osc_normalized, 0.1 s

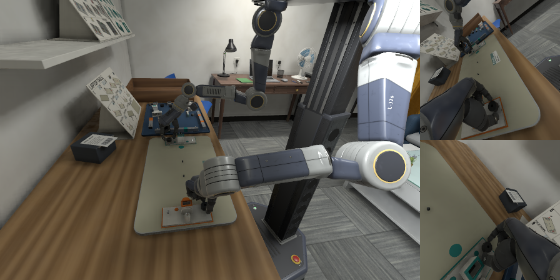R 452 -310 841, -1 0 -100, 100 10 -1, 17, tips 14 24 124, 15 68 125, 7 44 63, -10 41 56, -22 42 51. L 451 114 840, 0 0 -100, 8 100 0, 17, tips 15 -24 124, 15 -69 125, 6 -43 73, -10 -41 63, -21 -39 58. Base. Camera 630 470 1298, -39 -77 -51, -91 42 5

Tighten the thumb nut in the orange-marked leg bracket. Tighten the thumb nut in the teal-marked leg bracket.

[0.000, -0.004, 0.002, -0.002, 0.001, 0.275, 0.64, 0.000, 0.000, 0.000, 0.000, 0.000, 0.000, 0.000, -0.007, 0.031, 0.001, -0.004, 0.026, 0.002, -0.007, 0.009, 0.004, -0.003, 0.006, 0.003, -0.005, 0.339, 0.64, 0.000, 0.000, 0.000, 0.000, 0.000, 0.000, 0.000, 0.001, 0.009, 0.000, 0.000, 0.009, 0.000, 0.000, 0.000, 0.000, 0.000, 0.000]
